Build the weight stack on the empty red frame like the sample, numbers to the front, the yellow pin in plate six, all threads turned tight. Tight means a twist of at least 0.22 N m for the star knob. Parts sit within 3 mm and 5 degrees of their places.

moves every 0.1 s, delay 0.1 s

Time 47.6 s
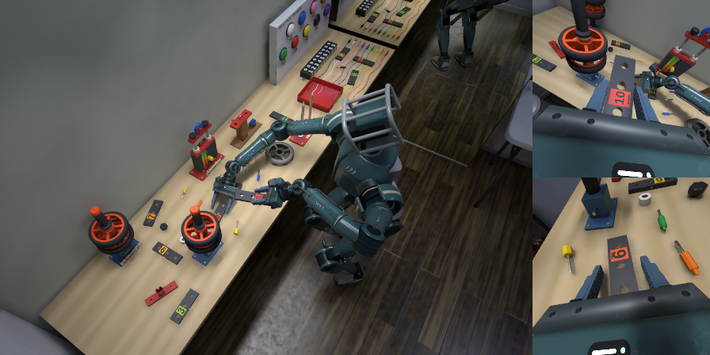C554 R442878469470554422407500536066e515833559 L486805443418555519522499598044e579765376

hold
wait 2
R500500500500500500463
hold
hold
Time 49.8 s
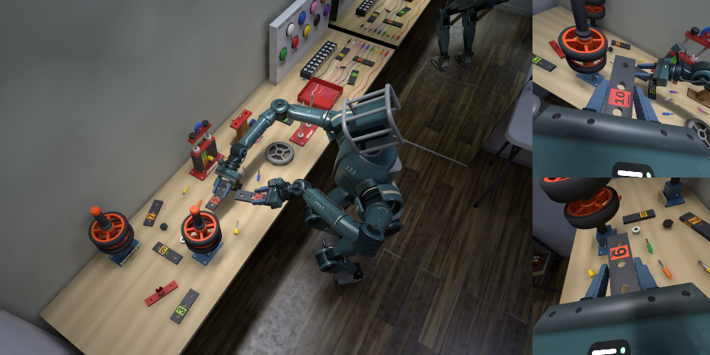C554 R446841472456554428415500553044e516801572 L486805443418555519522499598044e579765376

R523455511499510500500
R525456513499510500500
R526458515499510500500
R524459518499509500500
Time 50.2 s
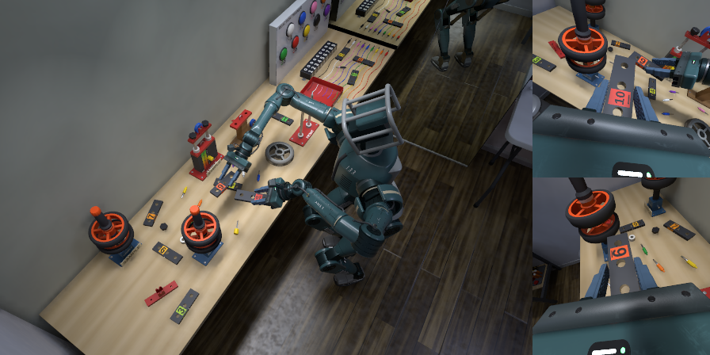C554 R456822477445554436424501565044e522788580 L486805443418555519522499598044e579765376

R522460520500508500500
R516465518500507500500
R511472515499505500500
R507478512499503500500
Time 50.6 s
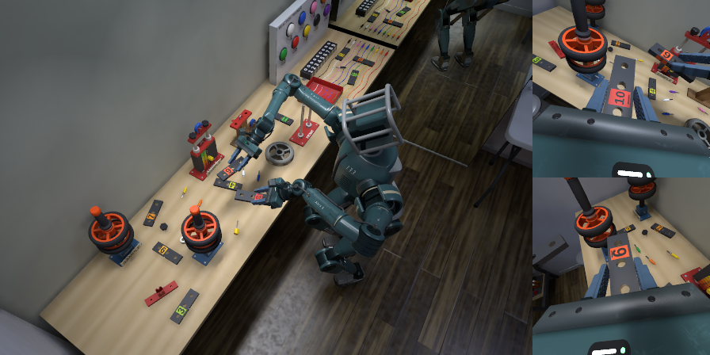C554 R464807485438554443432501573044e528782587 L486805443418555519522499598044e579765376

R504485508499502500500e507493505
R502492504
R501497501500500501500
hold
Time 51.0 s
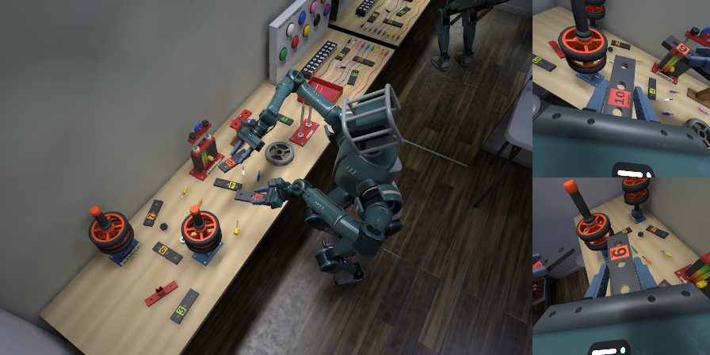C554 R465802488437554444434502575044e530780588 L486805443418555519522499598044e579765376

hold
hold
B499497495
B497493487
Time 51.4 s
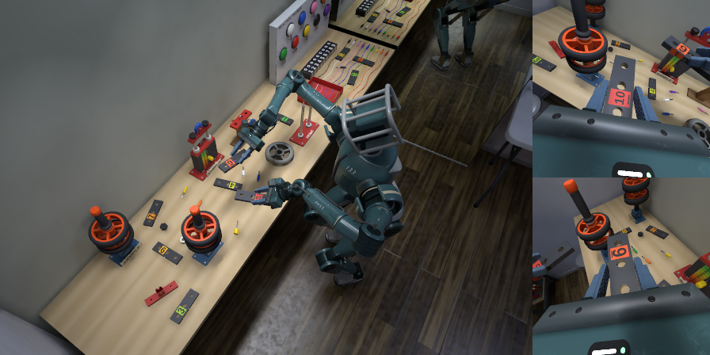C554 R465802488437554444434501575044e530780588 L486805443418555519522499598044e579765376

B495488477
B493483468
B490479460
B488476453
